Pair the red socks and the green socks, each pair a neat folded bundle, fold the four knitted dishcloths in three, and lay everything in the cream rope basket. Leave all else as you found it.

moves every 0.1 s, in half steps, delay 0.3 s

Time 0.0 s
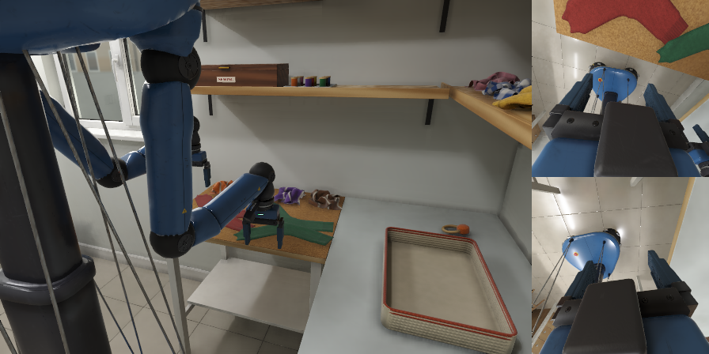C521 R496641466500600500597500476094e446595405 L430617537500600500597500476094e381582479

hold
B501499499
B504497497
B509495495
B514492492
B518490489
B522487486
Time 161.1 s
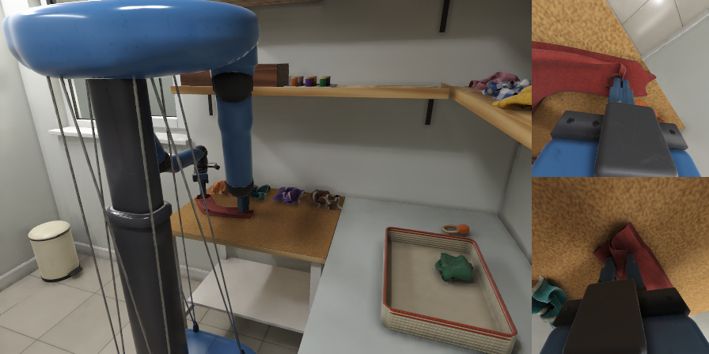C521 R472670586500600500436500423022e476604507 L417669630500600500463500593002e391597556

R512498514
R515498519
R515498519
R516500518
R513498515
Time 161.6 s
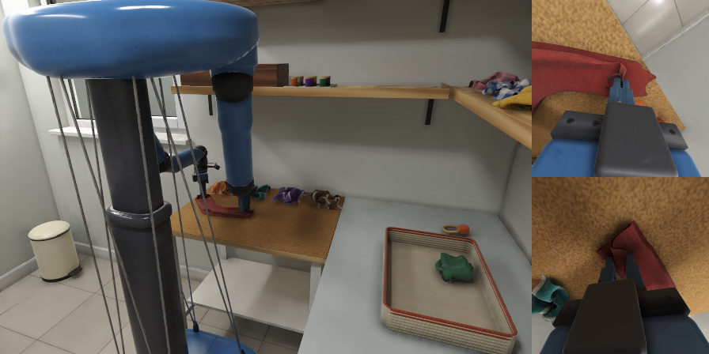C521 R474669588500600500436500423022e476603509 L417669630500600500463500593002e391597556

R510496510500500500504
R507492507500492500500
R504486501500484500506
R501478499500482500500
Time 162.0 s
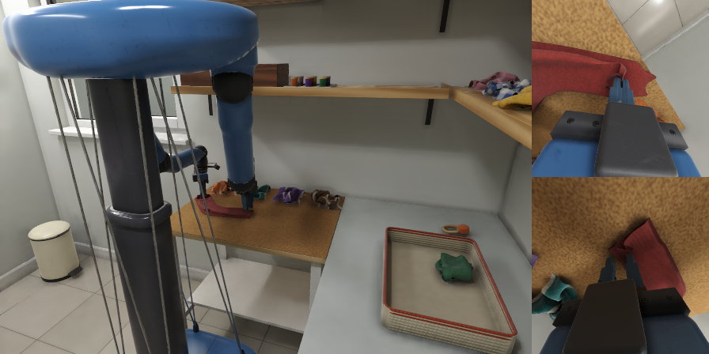C521 R477669592500600500436500423022e477602513 L417669630500600500463500593002e391597556

R501470499500482500500
R501464501500482500500
R501464501500484500500
R500476500500490500500
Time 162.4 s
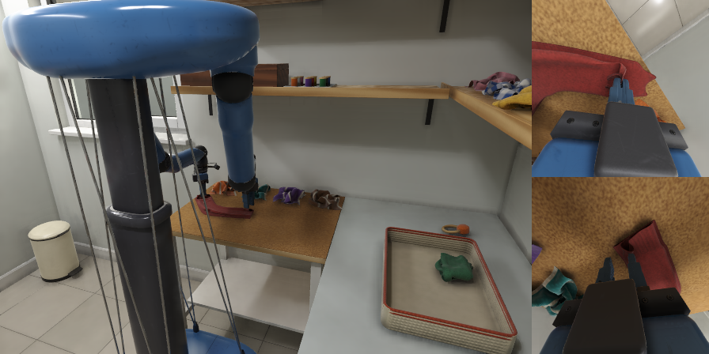C521 R478666593500600500444500417028e478602513 L417669630500600500463500593002e391597556

hold
hold
hold
R501498496501484499503 L501488496500498500500
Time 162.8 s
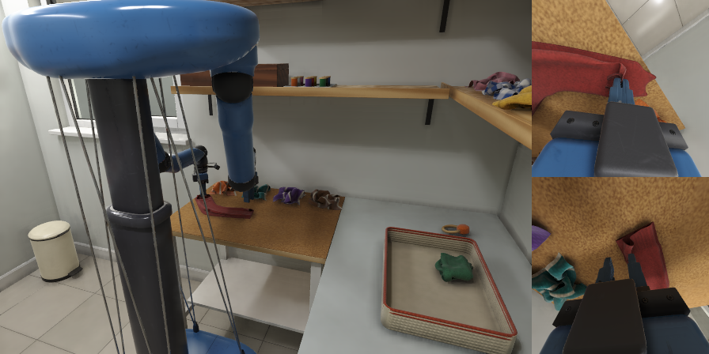C521 R478659593500600500454500411028e478602513 L417669630500600500463500593002e391597556

R501498493503470500505 L503478494500496500500
R501498493501464501500 L503474491500496500500
R503498491501464501500 L504476487500496500500
R503498491500464500500 L505478486
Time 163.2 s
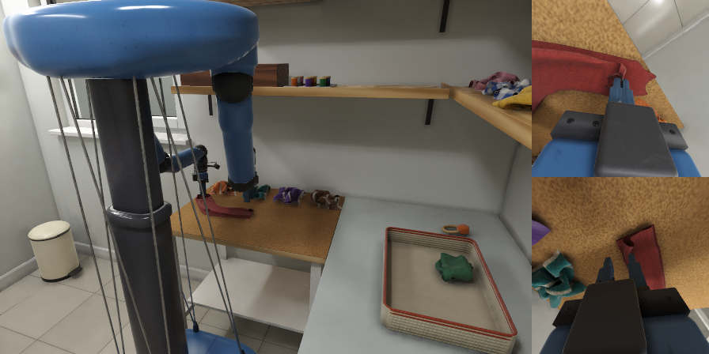C521 R478659592500600500461500408029e478602512 L417667630500600500462500593002e391598555

R503498491500464500503 L507478484500496500500
R501496493501464501500 L507478481500496500500
R503498491501466501500 L509478476500496500500
R503498491503466500500 L512478470500496500500
